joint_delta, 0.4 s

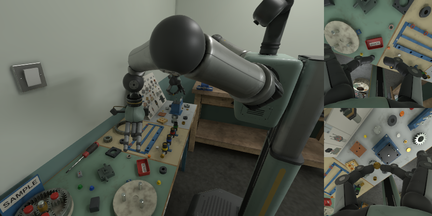R joints 118 35 -121 99 -72 15 -90, 565 -232 160, 7 -5 -100, -49 -87 1, 12, tips 0 -17 129, 23 91 138, 0 12 130, -23 91 138. L joints 133 58 -135 114 -76 17 -103, 466 362 171, -1 1 -100, 47 -88 -1, 22, tips 0 21 129, 23 -102 129, 0 -19 131, -23 -102 130. Torso joints 720. Base. Camera 120 790 553, 43 -80 -42, -88 -48 3

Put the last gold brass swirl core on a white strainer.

R482408548621505438732488t500502499i500500500m500498499r500500500 L501500500500499500500500t500500500i500500500m500500500r500500500 B500500500
